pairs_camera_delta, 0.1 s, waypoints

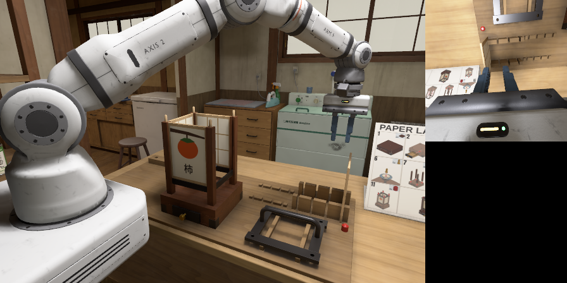R 370 -13 746, 1 95 30, -87 -14 47, 26. Base. Camera 482, -2 -95 -30

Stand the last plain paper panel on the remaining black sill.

position x=+34 y=+19 z=-1 rotation rx=+0.2 ry=-0.1 rz=-0.9 | base forward=-1 left=+0 turn_left=+0.0
